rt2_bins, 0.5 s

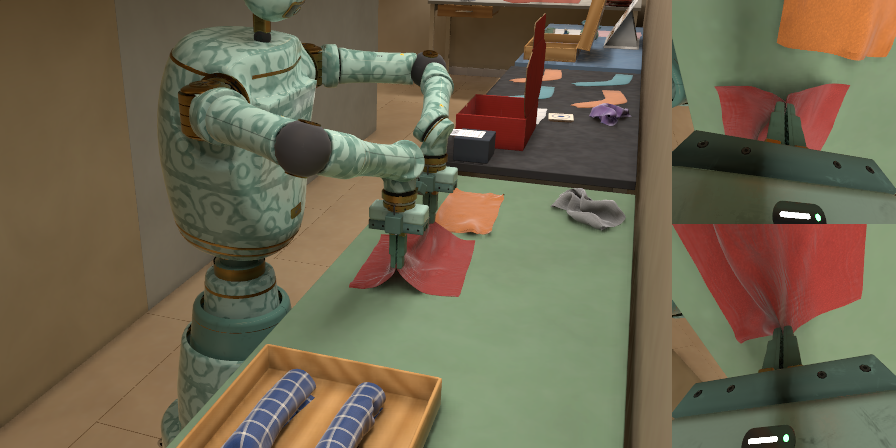R 440 -149 862, 0 0 -100, 100 0 0, 2. L 444 106 863, 0 0 -100, 100 -2 0, 2. Base. Camera 805 -1503 1512, -32 87 -38, 94 34 0

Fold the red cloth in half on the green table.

0 148 131 169 128 128 128 252 148 133 168 128 128 128 251 128 128 128
